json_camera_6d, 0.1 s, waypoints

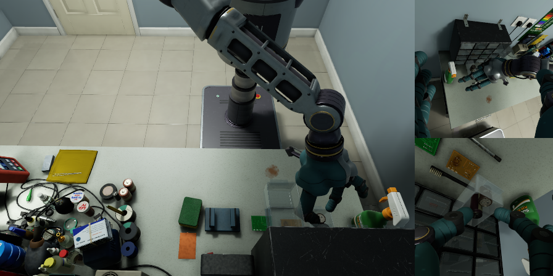R 343 218 733, 25 80 55, 81 -48 33, 40, tips 0 -36 232, 37 135 227, 0 33 235, -37 135 227. L 536 -152 472, -48 87 11, -87 -46 -15, 202, tips 0 120 232, 37 -117 234, 0 -117 234, -37 -117 234. Camera 1628, -1 -57 -82
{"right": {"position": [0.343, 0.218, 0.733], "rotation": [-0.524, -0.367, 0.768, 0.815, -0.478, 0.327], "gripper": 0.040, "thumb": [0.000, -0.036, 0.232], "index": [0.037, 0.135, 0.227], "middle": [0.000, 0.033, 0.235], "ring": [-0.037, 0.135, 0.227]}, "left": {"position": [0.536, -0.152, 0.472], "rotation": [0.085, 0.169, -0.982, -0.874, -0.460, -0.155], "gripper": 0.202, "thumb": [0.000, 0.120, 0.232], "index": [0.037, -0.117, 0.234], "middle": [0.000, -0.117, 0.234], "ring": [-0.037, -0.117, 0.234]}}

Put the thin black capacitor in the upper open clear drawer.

{"right": {"position": [0.341, 0.205, 0.719], "rotation": [-0.518, -0.367, 0.772, 0.819, -0.473, 0.324], "gripper": 0.031, "thumb": [0.000, -0.032, 0.232], "index": [0.037, 0.164, 0.206], "middle": [0.000, 0.028, 0.235], "ring": [-0.037, 0.164, 0.206]}, "left": {"position": [0.537, -0.152, 0.472], "rotation": [0.078, 0.168, -0.983, -0.873, -0.464, -0.149], "gripper": 0.202, "thumb": [0.000, 0.120, 0.232], "index": [0.037, -0.117, 0.234], "middle": [0.000, -0.117, 0.234], "ring": [-0.037, -0.117, 0.234]}}
